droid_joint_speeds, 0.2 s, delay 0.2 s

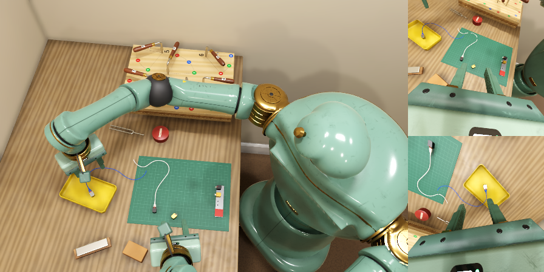R joints 115 45 -70 64 144 -147 -13, 644 -386 127, -1 3 -100, 100 0 -1, 50. L joints 105 3 -64 66 146 -101 -24, 547 -122 146, -37 -65 -66, -87 50 -1, 41. Torso joints 128. Camera 655 87 1034, -32 -37 -87, -81 59 5

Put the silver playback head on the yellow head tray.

done
